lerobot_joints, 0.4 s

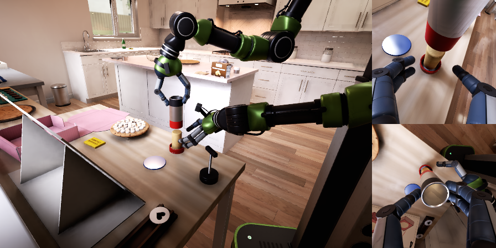R joints -23 18 88 -8 -79 -164, 556 -28 205, -22 -3 -98, -97 -11 22, 43, tips 0 -31 145, 12 29 146, -12 29 146. L joints -25 -7 78 78 -31 34, 512 -21 71, 75 -20 -63, -14 -98 15, 70, tips 0 44 145, 12 -43 146, -12 -43 146. Torso joints 845. Base. Camera 454 615 417, 9 -90 -42, -99 -11 3
{"right_j1.pos": -22.9, "right_j2.pos": 18.1, "right_j3.pos": 87.8, "right_j4.pos": -7.7, "right_j5.pos": -79.4, "right_j6.pos": -164.4, "right_grip.pos": 34, "right_thumb_x.pos": 0.0, "right_thumb_y.pos": -30.9, "right_thumb_z.pos": 145.1, "right_index_x.pos": 11.5, "right_index_y.pos": 28.8, "right_index_z.pos": 146.3, "right_middle_x.pos": -11.5, "right_middle_y.pos": 28.8, "right_middle_z.pos": 145.8, "left_j1.pos": -25.3, "left_j2.pos": -7.4, "left_j3.pos": 78.0, "left_j4.pos": 78.1, "left_j5.pos": -30.5, "left_j6.pos": 33.6, "left_grip.pos": 55, "left_thumb_x.pos": 0.0, "left_thumb_y.pos": 43.9, "left_thumb_z.pos": 145.3, "left_index_x.pos": 11.5, "left_index_y.pos": -42.6, "left_index_z.pos": 146.4, "left_middle_x.pos": -11.5, "left_middle_y.pos": -43.0, "left_middle_z.pos": 146.2, "t1.pos": 845.0, "forward.pos": 0.0, "left.pos": 0.0, "turn_left.pos": 0.0}

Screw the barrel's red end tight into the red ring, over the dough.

{"right_j1.pos": -23.0, "right_j2.pos": 17.6, "right_j3.pos": 87.8, "right_j4.pos": -6.7, "right_j5.pos": -78.9, "right_j6.pos": -165.3, "right_grip.pos": 22, "right_thumb_x.pos": 0.0, "right_thumb_y.pos": -18.0, "right_thumb_z.pos": 142.1, "right_index_x.pos": 11.5, "right_index_y.pos": 19.8, "right_index_z.pos": 144.4, "right_middle_x.pos": -11.5, "right_middle_y.pos": 19.7, "right_middle_z.pos": 143.8, "left_j1.pos": -28.6, "left_j2.pos": -6.0, "left_j3.pos": 63.5, "left_j4.pos": 115.3, "left_j5.pos": -27.4, "left_j6.pos": -24.7, "left_grip.pos": 55, "left_thumb_x.pos": 0.0, "left_thumb_y.pos": 43.6, "left_thumb_z.pos": 145.2, "left_index_x.pos": 11.5, "left_index_y.pos": -42.1, "left_index_z.pos": 146.3, "left_middle_x.pos": -11.5, "left_middle_y.pos": -43.3, "left_middle_z.pos": 146.2, "t1.pos": 845.0, "forward.pos": 0.1, "left.pos": 0.2, "turn_left.pos": 0.0}
